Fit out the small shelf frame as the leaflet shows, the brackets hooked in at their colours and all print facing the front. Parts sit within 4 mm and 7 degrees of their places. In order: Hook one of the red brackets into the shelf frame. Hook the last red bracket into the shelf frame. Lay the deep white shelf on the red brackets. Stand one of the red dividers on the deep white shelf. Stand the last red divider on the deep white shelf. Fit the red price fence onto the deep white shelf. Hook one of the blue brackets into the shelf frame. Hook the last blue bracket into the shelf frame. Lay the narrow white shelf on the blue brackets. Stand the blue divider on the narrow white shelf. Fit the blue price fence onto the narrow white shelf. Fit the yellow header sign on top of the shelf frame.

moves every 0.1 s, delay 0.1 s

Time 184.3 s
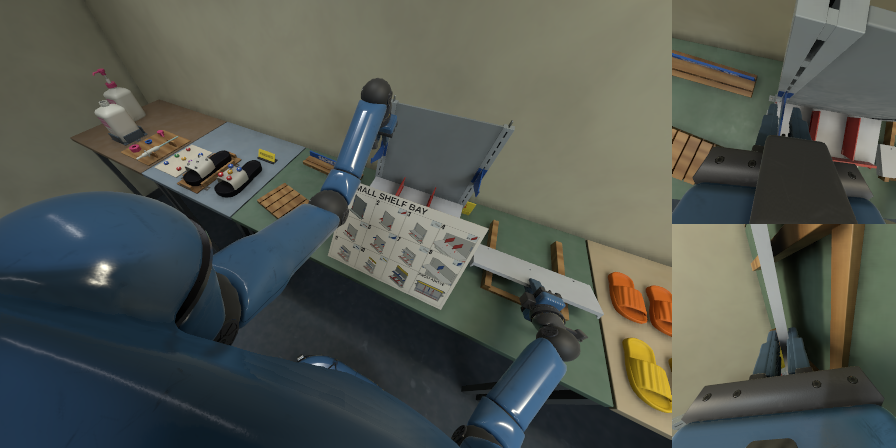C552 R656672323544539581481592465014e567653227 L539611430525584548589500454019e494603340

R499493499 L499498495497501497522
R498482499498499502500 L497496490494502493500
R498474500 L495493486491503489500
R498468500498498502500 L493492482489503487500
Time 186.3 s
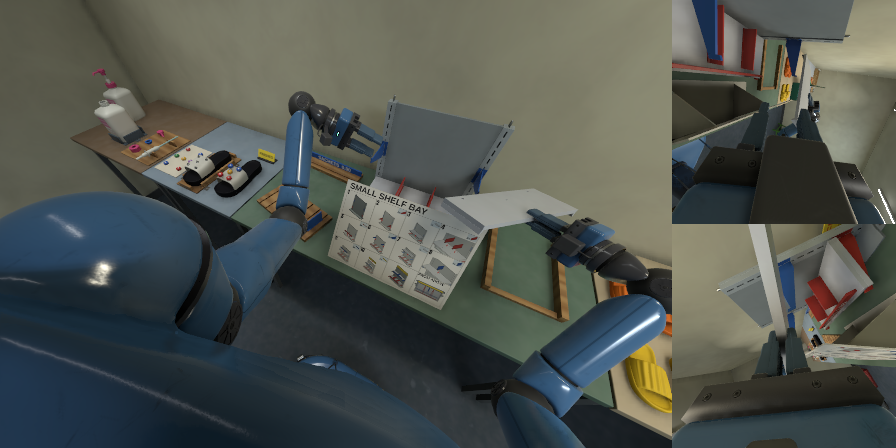C552 R614604340461520590489596474012e589641246 L528594392590537479533408480041e466617339

R456482512505482500500 L492488480488503486500
R457483514505483500500 L491489480488504486500
R458485517505483501500 L492490483489504487500
R458486520504483501500 L493491486490503489500
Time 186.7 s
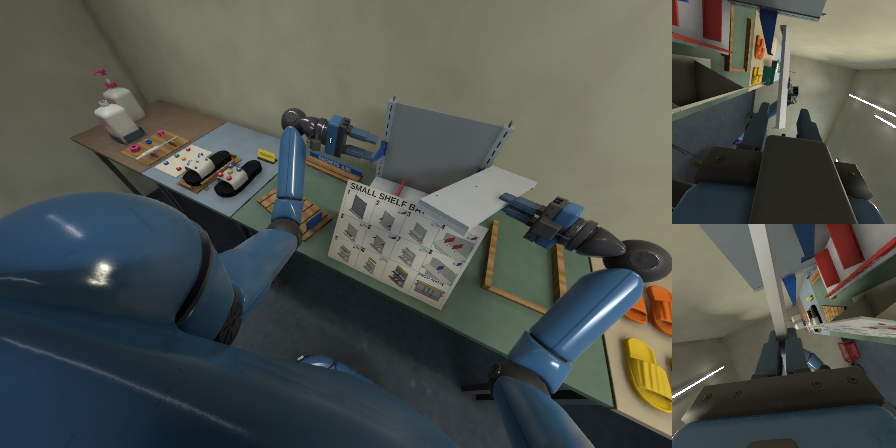C552 R595597345438514577495598479012e588638254 L524589383594513469512401497041e463624334

R459486522504483501500 L495493489493502492500
R460487522505483501500 L497496493496502495500
R460487522505483501500 L498498497498501498500
R461487521504483501500
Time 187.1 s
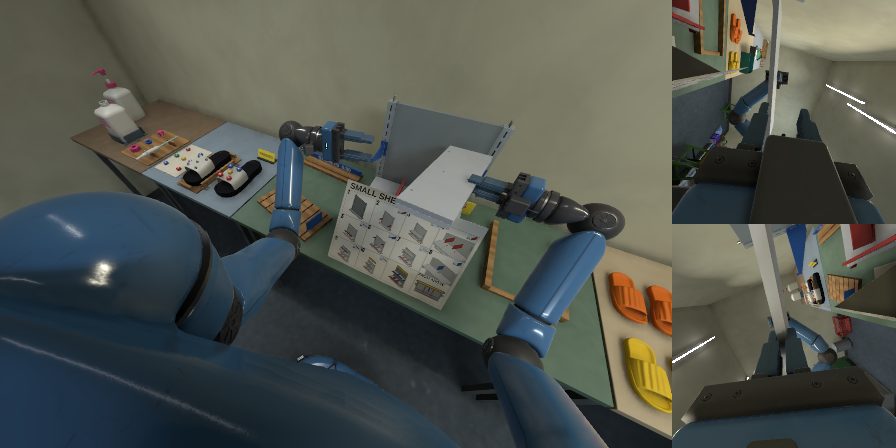C552 R574591356417508556500599485012e586629269 L522586378594497465499400508041e462629330

R466489519503485501500
R472491516503488501500
R480493510502492501500
R487495505502495501500
